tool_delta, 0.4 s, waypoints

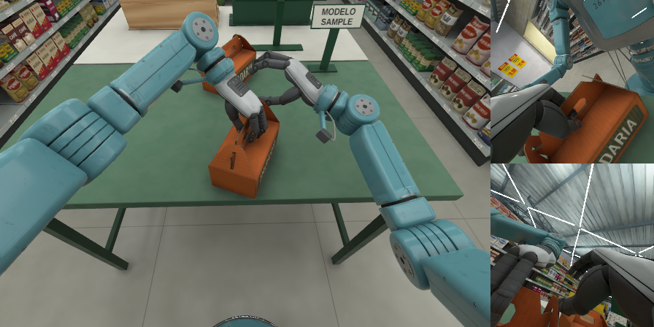R 32 298 456, -86 41 32, -28 -89 37, 52, tips 15 14 124, 21 80 125, 4 81 125. L 5 376 369, 10 99 -6, -83 12 54, 0, tips 15 -42 122, 19 -56 124, 3 -54 123. Base. Head 0 53. Camera 467, 0 79 61, 100 0 0

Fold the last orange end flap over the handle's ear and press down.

R509497501500500500501t501500500i500500500m500500499 L500501508499500500500t500476488i500516493m501506497 B500500500
